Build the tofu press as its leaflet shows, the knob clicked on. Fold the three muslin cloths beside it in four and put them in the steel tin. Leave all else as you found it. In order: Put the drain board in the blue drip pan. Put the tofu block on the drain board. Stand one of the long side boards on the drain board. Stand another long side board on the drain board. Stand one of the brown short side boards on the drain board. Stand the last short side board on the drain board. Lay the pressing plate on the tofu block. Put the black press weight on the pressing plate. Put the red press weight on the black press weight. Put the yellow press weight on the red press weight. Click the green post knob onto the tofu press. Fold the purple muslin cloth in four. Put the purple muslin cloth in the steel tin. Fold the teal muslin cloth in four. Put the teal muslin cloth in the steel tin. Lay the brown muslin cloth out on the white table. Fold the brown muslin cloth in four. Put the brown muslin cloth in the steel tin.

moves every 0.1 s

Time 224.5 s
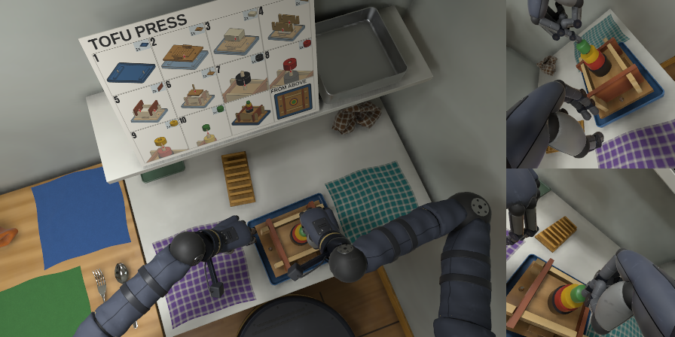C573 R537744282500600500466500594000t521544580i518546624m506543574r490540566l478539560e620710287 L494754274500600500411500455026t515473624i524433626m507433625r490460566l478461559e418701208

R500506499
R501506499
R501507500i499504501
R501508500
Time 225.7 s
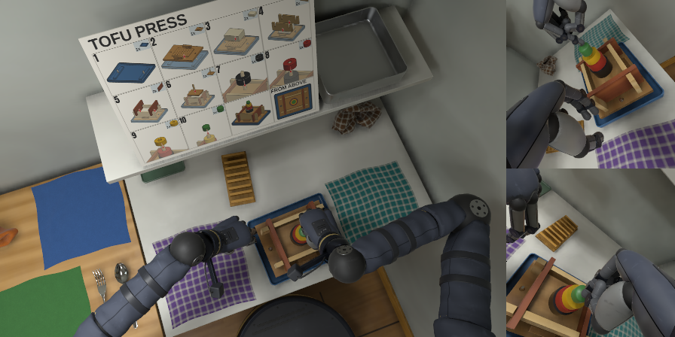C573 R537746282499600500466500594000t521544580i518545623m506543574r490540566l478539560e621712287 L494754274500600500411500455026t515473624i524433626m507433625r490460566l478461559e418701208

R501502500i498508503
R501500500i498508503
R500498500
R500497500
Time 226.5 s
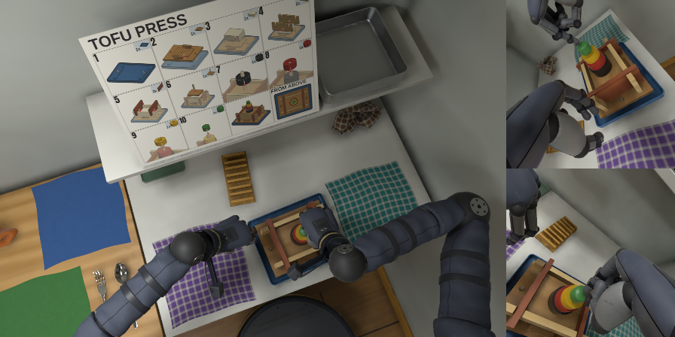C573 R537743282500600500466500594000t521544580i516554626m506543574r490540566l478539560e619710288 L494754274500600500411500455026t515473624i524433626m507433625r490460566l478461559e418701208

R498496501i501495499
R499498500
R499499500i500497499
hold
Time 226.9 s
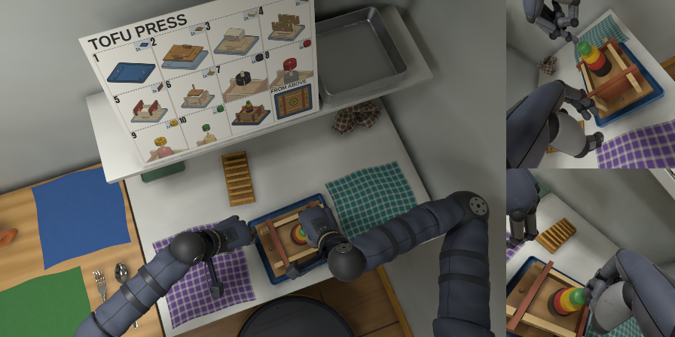C573 R536742282500600500466500594000t521544580i517548625m506543574r490540566l478539560e619710288 L494754274500600500411500455026t515473624i524433626m507433625r490460566l478461559e418701208

Ri500499500
hold
Rt500500502i500503501m500500501
Rt499498518i499517504m500501512
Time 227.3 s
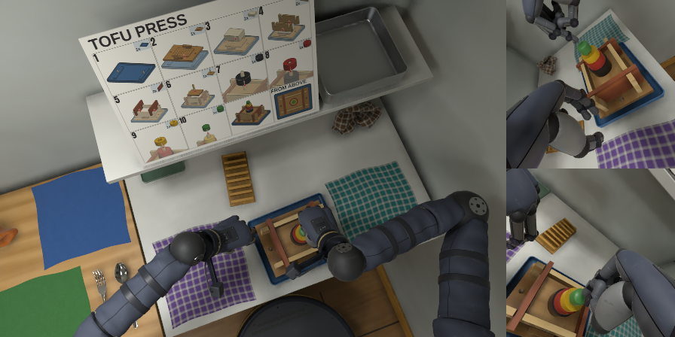C573 R536742282500600500466500594000t521544581i517548625m506543574r490540566l478539560e619710288 L494754274500600500411500455026t515473624i524433626m507433625r490460566l478461559e418701208

Rt496481538i501537504m499510532
Rt495458540i503548500m499539546l501500500
Rt495448525i506537497m500559537
Rt498463507i506525495m501545518
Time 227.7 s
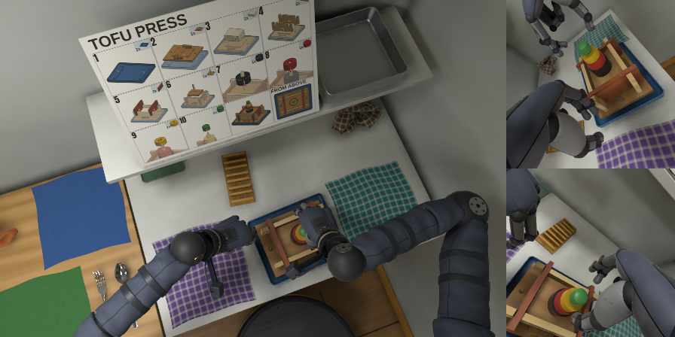C573 R536742282500600500466500594078t516500625i521598626m505588625r490540566l478539560e619710288 L494754274500600500411500455026t515473624i524433626m507433625r490460566l478461559e418701208

Rt499481499m501526502
Rt500493499m501511500
Rt499496499
hold
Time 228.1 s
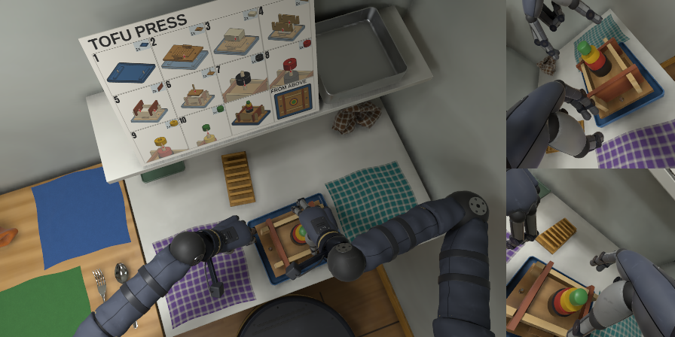C573 R536742282500600500466500594096t515489623i524606624m506605626r490540566l478539560e619710288 L494754274500600500411500455026t515473624i524433626m507433625r490460566l478461559e418701208

Rt500499500
Rt500509501i500487501m500492499
R500502500t500512501i500483501m500488499
R500504500t500514501m500489500
R501505499i500487500m500487500
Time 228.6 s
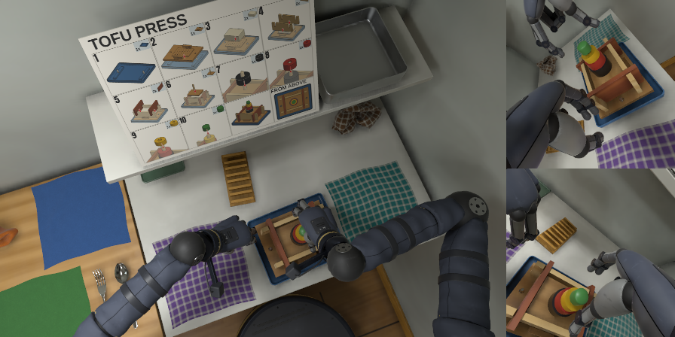C573 R536743282500600500466500594080t515498624i524590625m506595625r490540566l478539560e619710288 L494754274500600500411500455026t515473624i524433626m507433625r490460566l478461559e418701208

R501505499i500486500m500487500
R500505500t500502499i500487500m500488500
R500505500t500502498i500495500m500488500
R500505500t500508499i500497500m500495500
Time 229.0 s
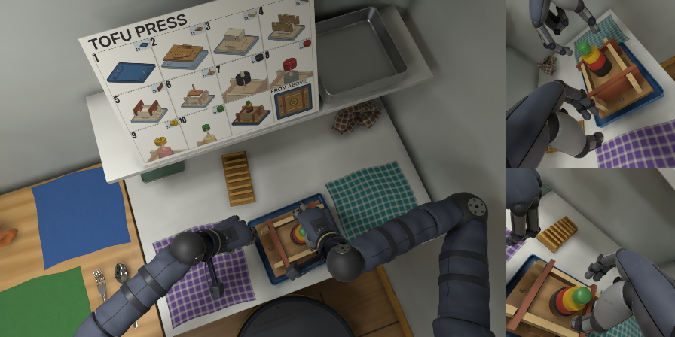C573 R536745282500600500466500594059t515504625i524576625m506580625r490540566l478539560e619711287 L494754274500600500411500455026t515473624i524433626m507433625r490460566l478461559e418701208

R500505500t500510499i500498500m500495500
R500505500t500511500m500497500
R500504500t500503500i500498500
R500504500t501511499i500493499m500492498r500500498l501500498
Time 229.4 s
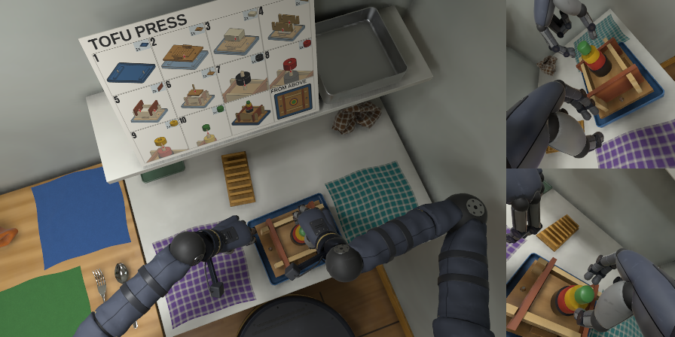C573 R536747282500600500466500594044t515515624i523574625m506575625r490540566l478539560e619713287 L494754274500600500411500455026t515473624i524433626m507433625r490460566l478461559e418701208

R500504500t500501500i500501500m500500501r500500499l501500500
R500504499t500510499i500497500m500496499r500500499l501500499
Rt499499501i500504501m500503501r500500501l500500501
hold
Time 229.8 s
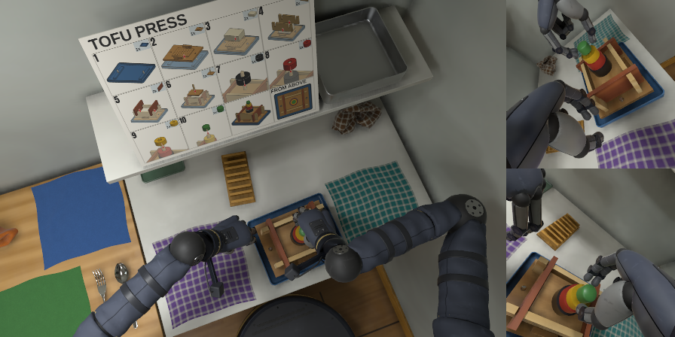C573 R536749282500600500466500594034t515522624i524572625m506571625r490540565l479539559e619714287 L494754274500600500411500455026t515473624i524433626m507433625r490460566l478461559e418701208

R500500500
Rt500499500
hold
Rt500510500i500491500m500492500
Rt500513500i500487500m500488500
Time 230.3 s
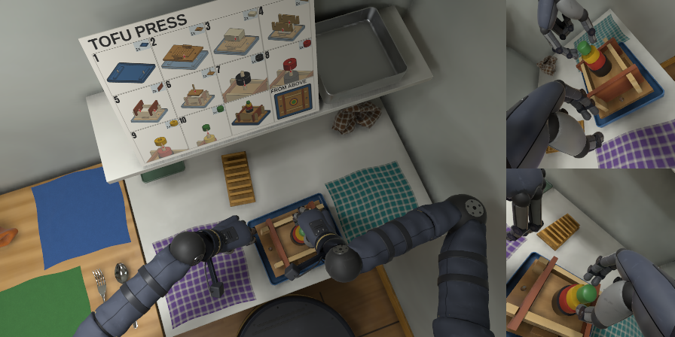C573 R536749282500600500466500594037t515521625i524573626m506573625r490540566l478539560e619714287 L494754274500600500411500455026t515473624i524433626m507433625r490460566l478461559e418701208

Rt500513500i500487500m500488500
Rt500503499i500498499m500499499l500500499
Rt501504498i500500499m500499498r500500497l501500498
Rt501505498l501500497
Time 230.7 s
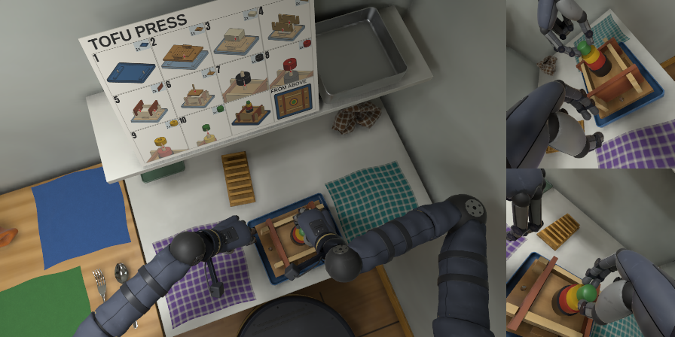C573 R536749282500600500466500594022t515528624i524564625m506567625r490540565l479539559e619714287 L494754274500600500411500455026t515473624i524433626m507433625r490460566l478461559e418701208

Rt500508499i499496500m500494499r500500497
Rt500505500i500497500m500495500r500500497l500500497
Rt500505499l500501498
Rr500501498
Rt500507498m500495498l500501499
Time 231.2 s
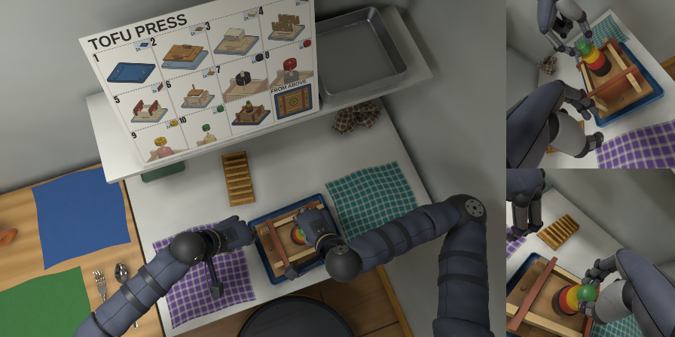C573 R536749282500600500466500594021t515529625i524563626m507566626r490540561l479540555e619713287 L494754274500600500411500455026t515473624i524433626m507433625r490460566l478461559e418701208

Ri499497499r500501499
Rr500501498l500500499
hold
R500499500t500506499i500498500m500496499r500501499
hold
R500498500r500500501
Rl501500501e500495501
R500498500
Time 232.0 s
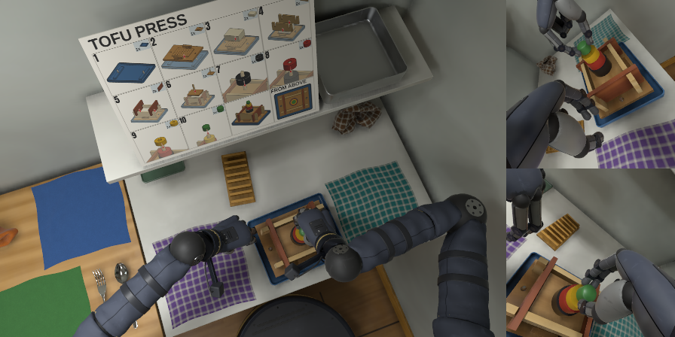C573 R536749282500600500466501594021t515529625i524563626m507566626r490541560l478540554e619713287 L494754274500600500411500455026t515473624i524433626m507433625r490460566l478461559e418701208

hold
R500498500
hold
hold
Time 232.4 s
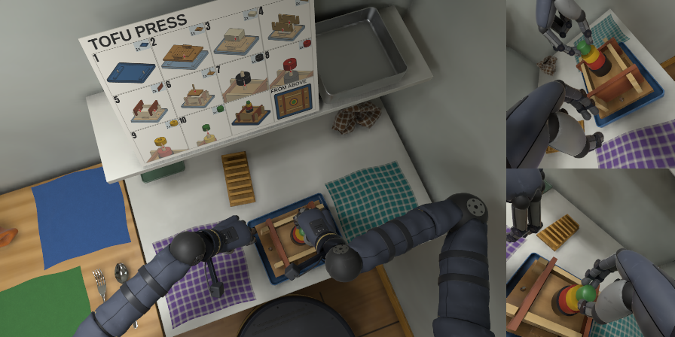C573 R536748282500600500466500594021t515529625i524563626m507566626r490541560l479540555e619712287 L494754274500600500411500455026t515473624i524433626m507433625r490460566l478461559e418701208

hold
Rt500503499i500499499m500498499
Rt500499500i500501500m500501500
Rt500498500i500502500m500502500
Rt500497500i500503500m500503500
Rt500496500i500504500m500504500
Rt500497500i500505500m500502500r500500501l500500501
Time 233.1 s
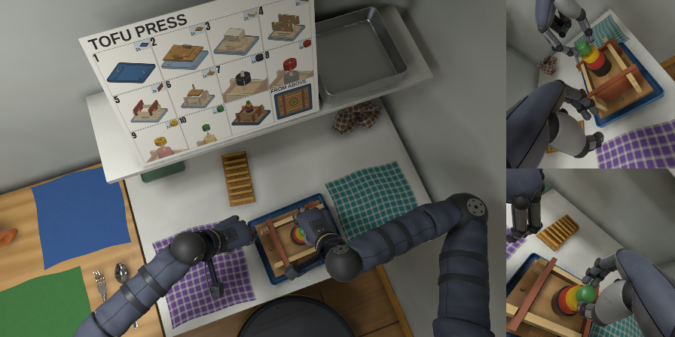C573 R536748282500600500466500594027t515525625i524566626m507569626r490541560l479540555e619712287 L494754274500600500411500455026t515473624i524433626m507433625r490460566l478461559e418701208

Rt500499500r500499503l500500502
Rt500501500i500501500m500499500r500498503
Rt500497500i500504500m500503500r500499503l500500502
Rr500500502l500500502
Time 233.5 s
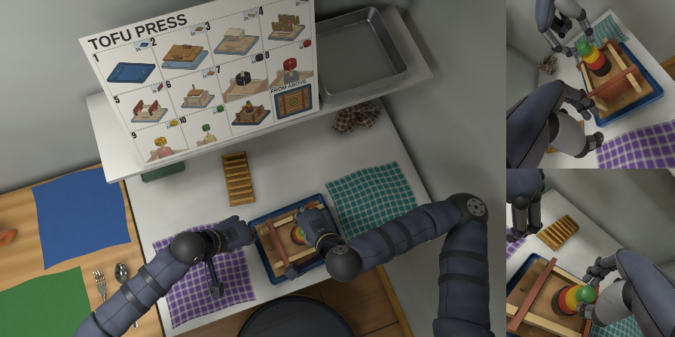C573 R536748282500600500466500594032t515523625i524570626m507571626r490540564l479540557e619712287 L494754274500600500411500455026t515473624i524433626m507433625r490460566l478461559e418701208

Rr500500502
Rr500500502
Rl500499501
hold
R500499499t500498500i500502500m499502500
R500498499
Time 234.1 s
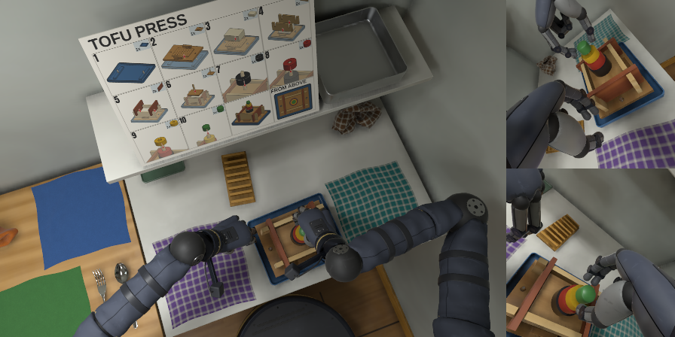C573 R536748282500600500466500594037t515521625i524573626m507573626r490540566l478539559e619712287 L494754274500600500411500455026t515473624i524433626m507433625r490460566l478461559e418701208

R500497500
hold
hold
hold
R500498500 L500498500
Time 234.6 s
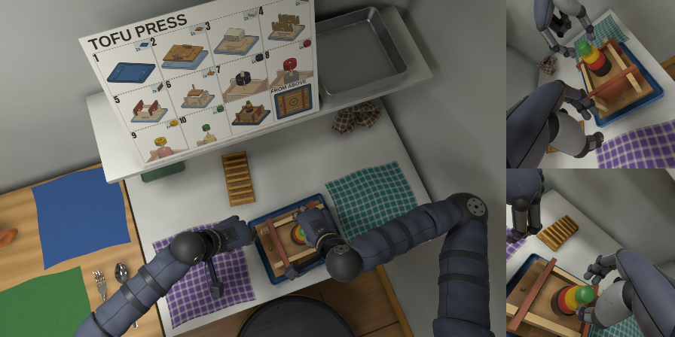C573 R536747282500600500466500594040t515519625i524574626m506575626r490540566l478539559e619712287 L494754274500600500411500455026t515473624i524433626m507433625r490460566l478461559e418701208

R500493500e500493500 L500492500e500492500
R500485500e500485500 L500484500e500484500
R500477499e500479500 L500478499e500480500
R501474499e500477500 L500475499e500478500
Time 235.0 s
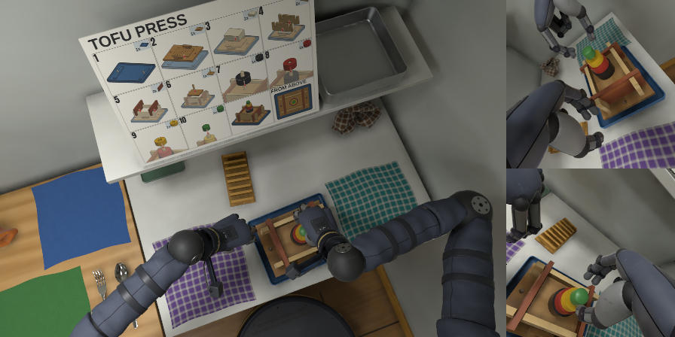C573 R536743282500600500466500594040t515519625i524574626m506575626r490540566l478539559e619706287 L494749275500600500411500455026t515473624i524433626m507433625r490460566l478461559e418696208

R500474500e500476500 L500474500e500476500
R500476500e500477500 L500476500e500477500
R500478500e500478500 L500478500e500478500
R500479500e500478500 L500479500e500478500
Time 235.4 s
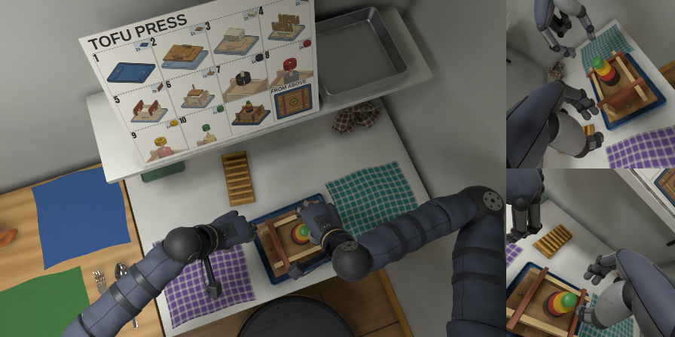C573 R536730282500600500466500594040t515519625i524574626m506575626r490540566l478539559e619696288 L494737274500600500411500455026t515473624i524433626m507433625r490460566l478461559e418686207

R500479500e500478500 L500479500e500478500
R500481500e501479500 L500481499e500479500
R500486500e501483499 L500486499e500482500
L500494500
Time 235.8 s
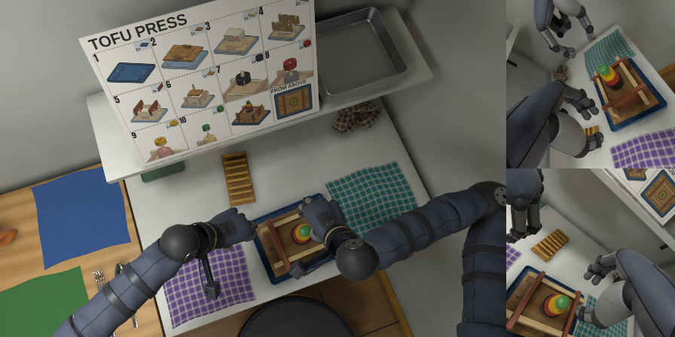C573 R536722282500600500466500594040t515519625i524574626m506575626r490540566l478539559e619687287 L494729274500600500411500455026t515473624i524433626m507433625r490460566l478461559e418677207

hold
hold
R500499500
hold
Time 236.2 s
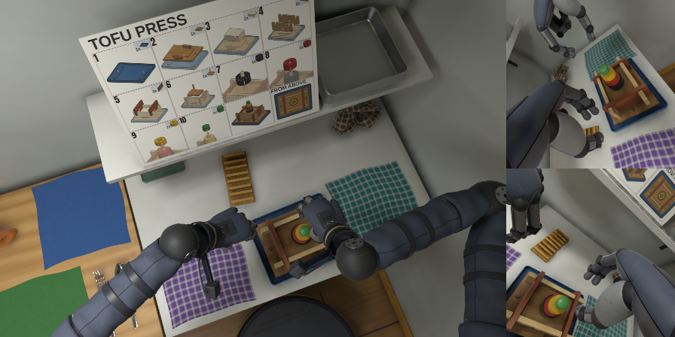C573 R536722282500600500466500594040t515519625i524574626m506575626r490540566l478539559e619687287 L494730275500600500411500455026t515473624i524433626m507433625r490460566l478461559e418677208

Rt500501500i499498500m500498500
R500500499 L499499498500498500500
R499501498 L498499496500495500500
R499501496500499500500 L496500493500491500500
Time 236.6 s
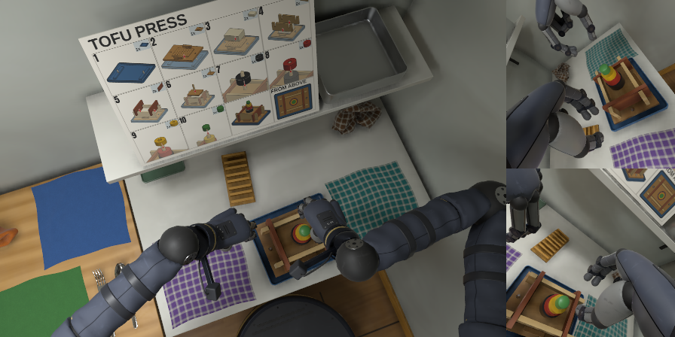C573 R536723282500600500466500594037t515520625i523573626m506573626r490540566l478539559e619687287 L493729274500600500412500452026t515473624i524433626m507433625r490460566l478461559e417676206

R499501495500498500500 L494500490500488500500t500501500m500499500
R499502494500498500500 L492499487500485500500
R498503493500498500500 L492499486500483500500i500499500
R498503493500498500500 L492500486500483500500
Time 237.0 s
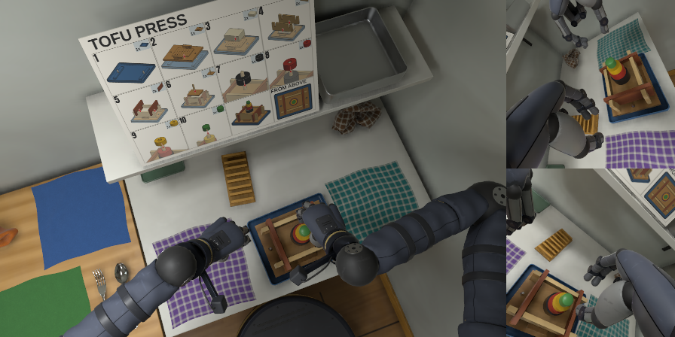C573 R535723280500600500463500593037t515520625i523573626m506573626r490540566l478539559e618688287 L491729269500600500423500437027t515474624i524433626m507432625r490460566l478461559e414675199

R497503492501497500500t500501500 L492500486500483500500t500501500m500499500
R497503491501497500500 L492499486500482500500
R497504490500497500500 L491499486500482500500t500501500i500499500
R497505489500497500500 L491500486500483500500
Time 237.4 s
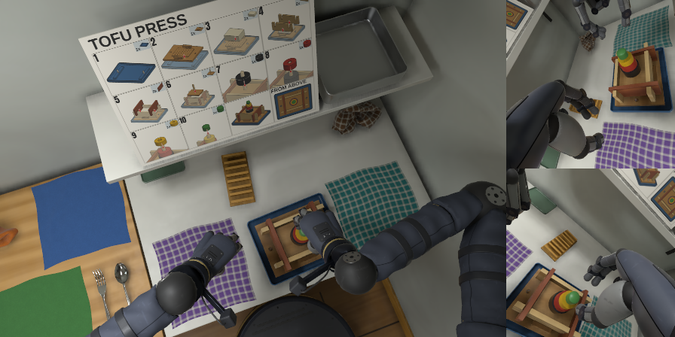C573 R534725276500600500459500591036t515521625i523573626m506573626r490540566l478539559e616689288 L487729263500600500445500417029t514475624i524432626m507431626r490460566l478461559e411675191

R497505489500496500500i500499500m500499500 L492500486500483500500t501501500i500499500m500499500
R497504489500496500500 L492500486500482500500e497498487
R497504490500497500500 L492500486500482500500t500502500i500499500
R498504491500497500500 L492499486500483500500t500501500
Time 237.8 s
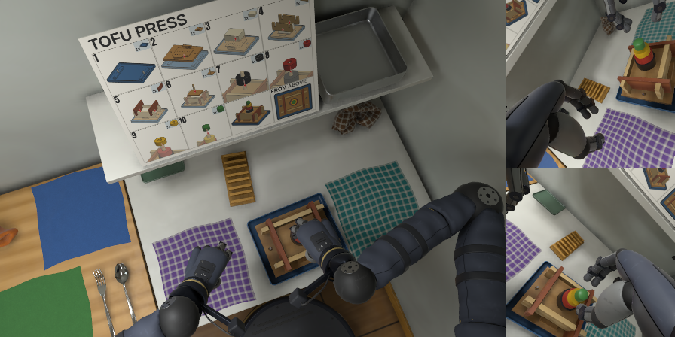C573 R533727272500600500455500589036t515521625i523572626m506572626r490540566l478539559e614691288 L483729257500600501465501406030t515476624i524431626m507430626r490460566l478461559e410675185

R498503492t500501500 L492500486499483500500t500501500i500499500m500499500
R498503493500498500500 L491501489499484500500
R498503494500498500500 L494500494499490500500
L498500498
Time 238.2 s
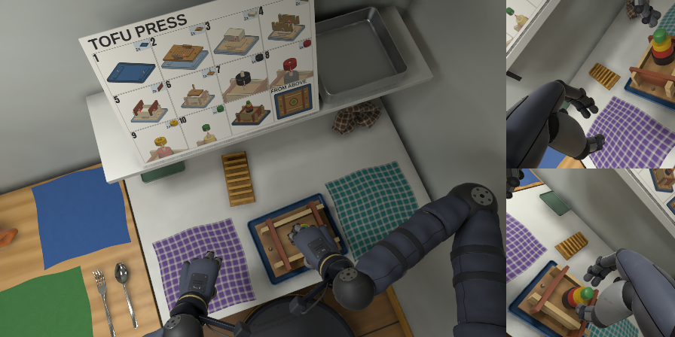C573 R532728268500600501452500588035t515522625i523572626m506572626r490540566l478539559e612692288 L480729252500600500488500401032t515477624i524430626m507429626r490460566l478461559e410676181

hold
hold
hold
hold
B500500503
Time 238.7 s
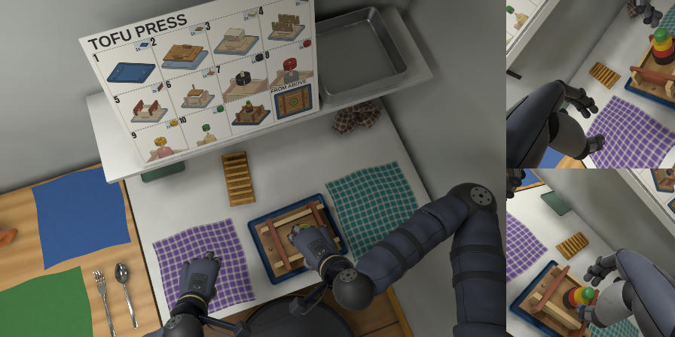C573 R532729268500600501451500587035t515522625i523572626m506572626r490540566l478539559e612692288 L480729252500600500489500401032t515477624i524430626m507429626r490460566l478461559e410676182

B500500509
B500500517
B500500524
B499500531
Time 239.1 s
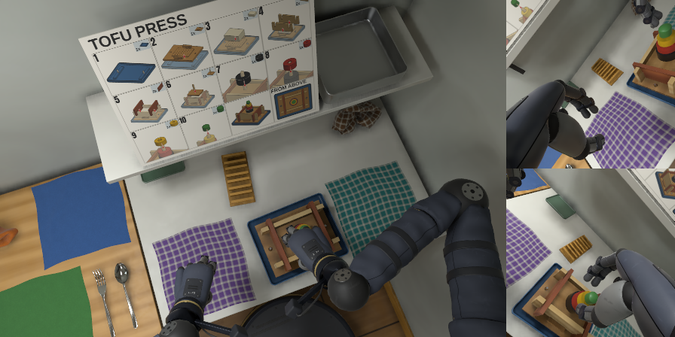C573 R528729267500600500447500585035t515522625i523572626m506572626r490540566l478539559e607692290 L476729249500600500494500400032t515477624i524430626m507429626r490460566l478461559e410676175

R499500499 B499500537
B499500543
B499500548
L499500499 B499500554
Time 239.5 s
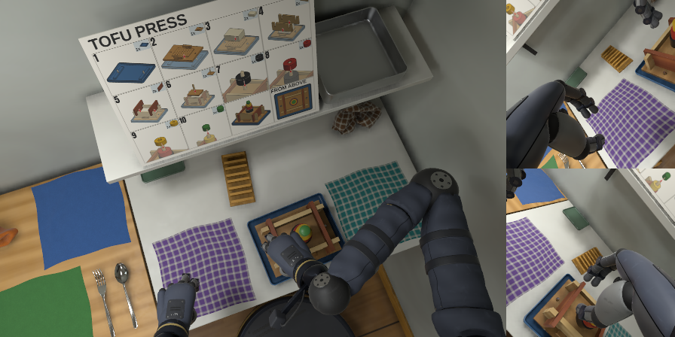C573 R518729264500600501439500579035t515522625i523572626m506572626r490540566l478539559e592692296 L469729240500600500504500400032t515477624i524430626m507429626r490460566l478461559e411676157

B499500559
R499499499500499500500 B499500564
B499500568
L500500500500499500500 B499500573
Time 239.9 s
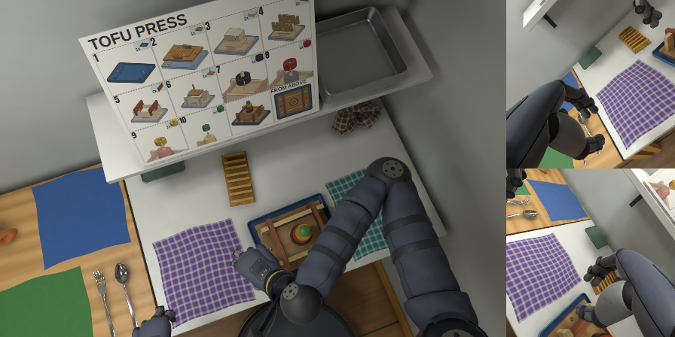C573 R500729254500600500423500564035t515522625i523572626m506572626r490540566l478539559e568692301 L457729221501600500525500403032t515477624i524430626m507429626r490460566l478461559e416676130

B499500576
B499500579
B499500581
B498500583
